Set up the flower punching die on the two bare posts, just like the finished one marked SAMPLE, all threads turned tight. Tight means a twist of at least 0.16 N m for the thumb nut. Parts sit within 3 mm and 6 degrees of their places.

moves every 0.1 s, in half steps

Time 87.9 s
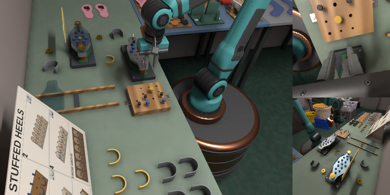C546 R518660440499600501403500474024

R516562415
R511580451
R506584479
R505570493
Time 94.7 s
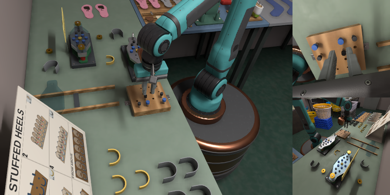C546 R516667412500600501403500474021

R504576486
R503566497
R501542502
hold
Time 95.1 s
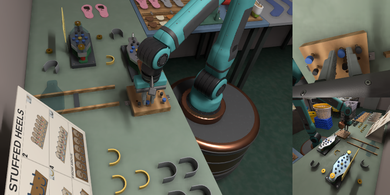C546 R516677411500600500403500474021

hold
hold
hold
R501498502500500500490
hold
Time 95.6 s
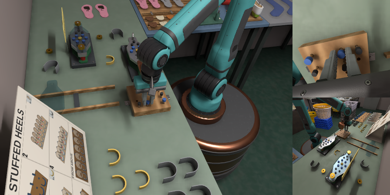C546 R516678411500600500403500474014

hold
hold
R501480502
R501448502
R501410502
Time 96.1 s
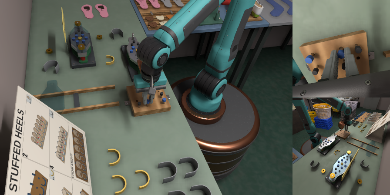C546 R516675411500600500403500474014

R500380506
R497376527
R489386557
R483414591
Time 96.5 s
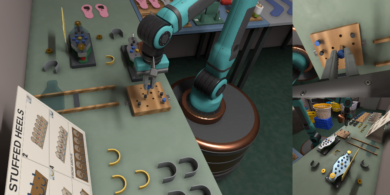C546 R516656414500600500403500474014

R477448617
R476476631
R472492640
R474498641
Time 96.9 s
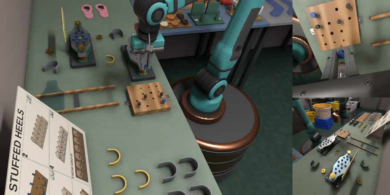C546 R512650434500600499403500474014

R472500643
R472500643
R472500643
R472504643
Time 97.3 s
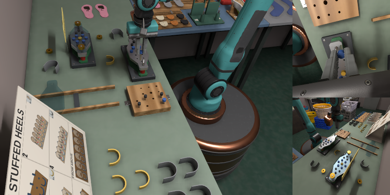C546 R507650457500600499403500474014

R474508638
R477524617
R485544581
R492550546
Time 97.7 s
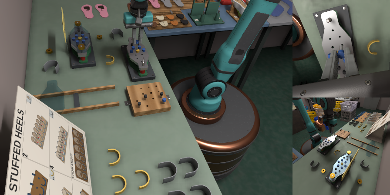C546 R503653476500600499403500474014

hold
R499516508
hold
hold
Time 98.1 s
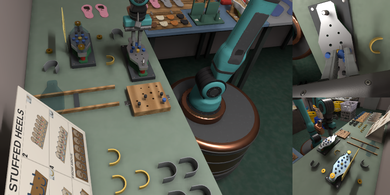C546 R503658479500600500403500474014

hold
R502512499
R502526499
R501532502
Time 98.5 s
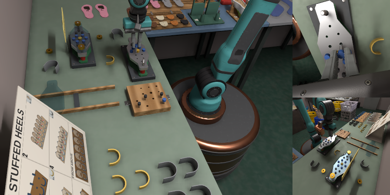C546 R502660478500600500403500474014

R501530502
R501536502
R503544500
R503546500
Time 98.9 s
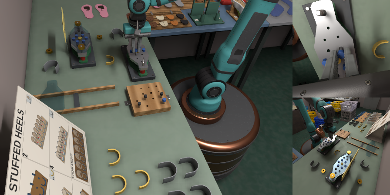C546 R502667479500600500403500474014

R503538500
R503524500
hold
hold
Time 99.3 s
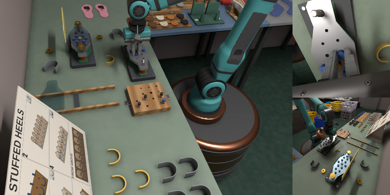C546 R503671479500600500403500474014

hold
R501500502500500500507
hold
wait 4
R502492499
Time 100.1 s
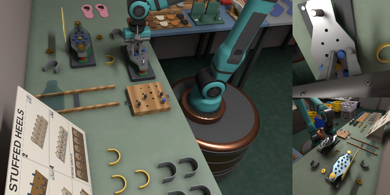C546 R502671479500600500403500474021

R503464497
R506434489
R523428456
R542442419
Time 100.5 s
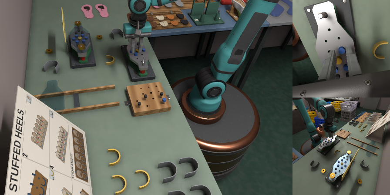C546 R503664477500600500403500474021

R555468389
R561484374
R565494367
R567498366
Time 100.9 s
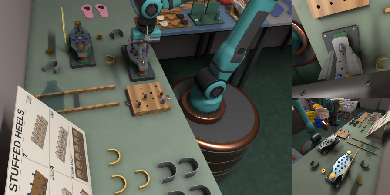C546 R512660458500600501403500474021

R567500366
R567500366
R567500366
R565502367
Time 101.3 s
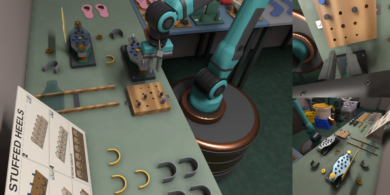C546 R523660436500600501403500474021

R562516376
R555536389
R541562422
R525582455
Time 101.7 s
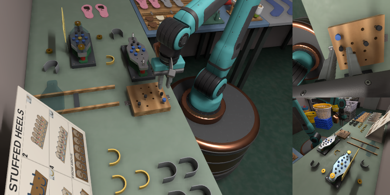C546 R531664417500600501403500474021

R511582482
R505570496
R503544500
R503522500
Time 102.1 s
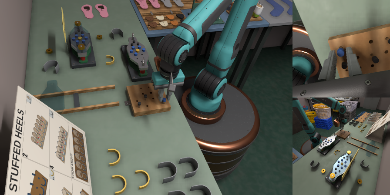C546 R533676415500600500403500474021

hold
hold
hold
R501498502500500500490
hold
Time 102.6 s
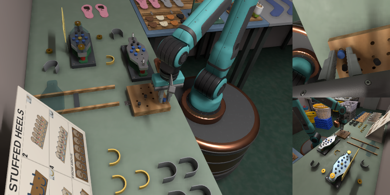C546 R533677415500600500403500474014

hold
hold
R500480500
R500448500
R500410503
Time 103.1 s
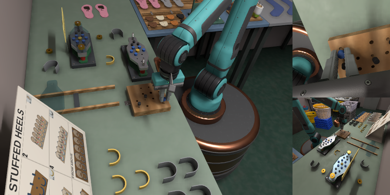C546 R532675415500600500403500474014

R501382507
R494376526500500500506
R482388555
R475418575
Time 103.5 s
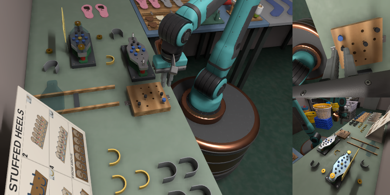C546 R531656418500600500403500474011

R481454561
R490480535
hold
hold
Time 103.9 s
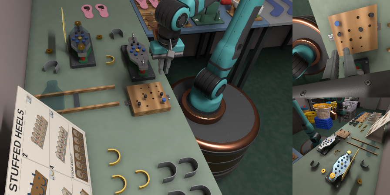C546 R529650426500600500403500474011

hold
R506524489497500500512
R512552474496500498500
R514578461493500498500
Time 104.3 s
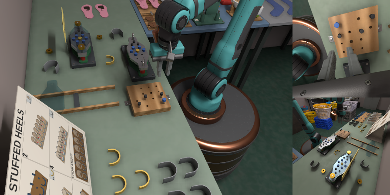C546 R529654424501600499403500474023

R518590456493500498500
R517592459492500499500
R517588462
R512576474494500500500
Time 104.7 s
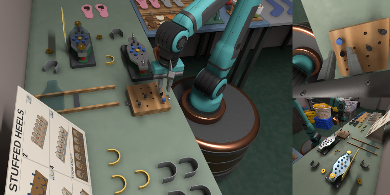C546 R532669417501600495403500474023

R508562485
R505538496
R502518499
hold
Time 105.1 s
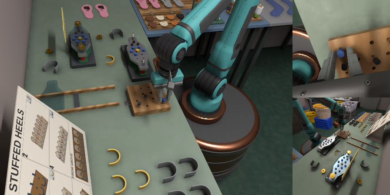C546 R532677415502600494403500474023

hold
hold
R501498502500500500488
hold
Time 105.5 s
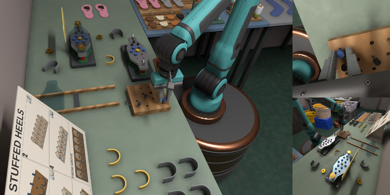C546 R532677415502600494403500474014

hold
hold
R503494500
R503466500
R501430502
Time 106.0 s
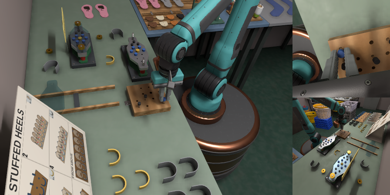C546 R532675415502600494403500474014

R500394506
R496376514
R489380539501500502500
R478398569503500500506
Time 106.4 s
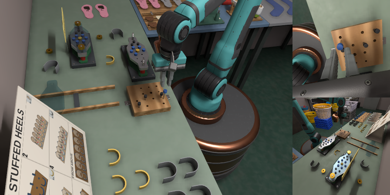C546 R531656418501600494403500474011

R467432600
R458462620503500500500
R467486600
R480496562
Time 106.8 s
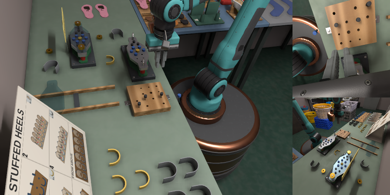C546 R526650435502600495404500474011

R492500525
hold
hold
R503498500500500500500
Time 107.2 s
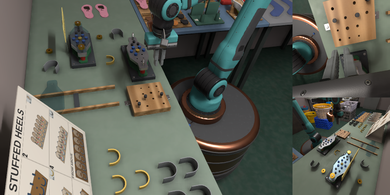C546 R525650437502600495404500474011

hold
hold
B500500505
B500500517
B500500531
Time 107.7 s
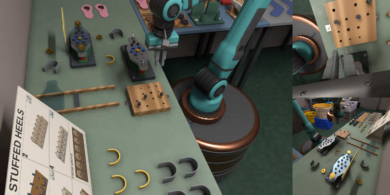C546 R526650435502600495404500472011

B500500543
B500500554
B500500564
B500500571
